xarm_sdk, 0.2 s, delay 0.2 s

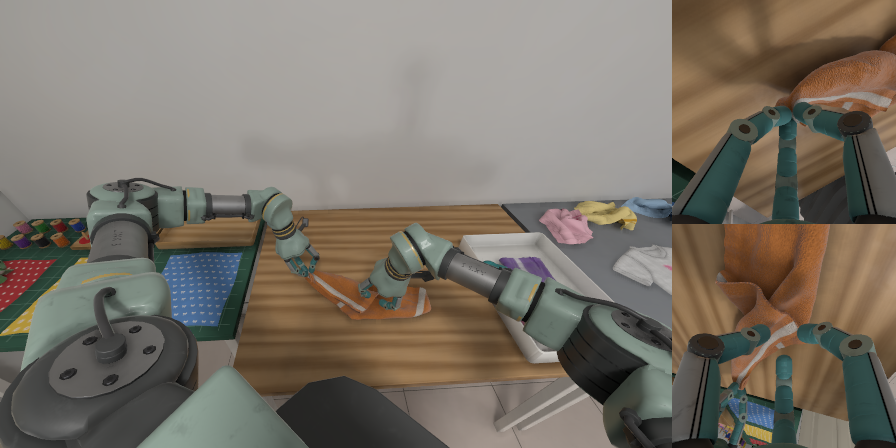R 473 209 878, 10 27 -96, -97 -19 -15, 31, tips 0 -24 146, 20 12 147, -20 12 147. L 431 432 851, 11 -23 -97, 69 -68 25, 4, tips 0 19 147, 4 2 148, -6 1 148. Base. Head 37 39. Camera 94 56 1438, 62 47 -63, 61 -80 0
right.set_servo_cartesian([473.2, 208.6, 877.7, -171.0, 14.4, -76.8])
right.set_gripper_position(185)
right.move_thumb(0.0, -23.5, 146.3)
right.move_index(20.3, 11.6, 146.9)
right.move_middle(-20.4, 11.8, 147.0)
left.set_servo_cartesian([431.4, 431.5, 850.5, 165.8, 5.0, 44.4])
left.set_gripper_position(22)
left.move_thumb(0.0, 19.0, 146.6)
left.move_index(4.1, 2.0, 147.6)
left.move_middle(-5.9, 1.3, 148.3)
base.move(0.0, 0.0, 0.0)
head.move(37.3, 39.1)

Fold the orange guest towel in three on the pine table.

right.set_servo_cartesian([476.0, 226.4, 868.2, -169.3, 15.6, -73.3])
right.set_gripper_position(184)
right.move_thumb(0.0, -24.1, 146.5)
right.move_index(20.2, 11.5, 147.0)
right.move_middle(-20.3, 11.8, 147.0)
left.set_servo_cartesian([431.4, 431.4, 850.6, 165.7, 4.9, 44.3])
left.set_gripper_position(115)
left.move_thumb(0.0, 1.7, 138.0)
left.move_index(-22.5, 13.1, 127.9)
left.move_middle(22.0, 13.0, 128.2)
head.move(37.2, 39.1)
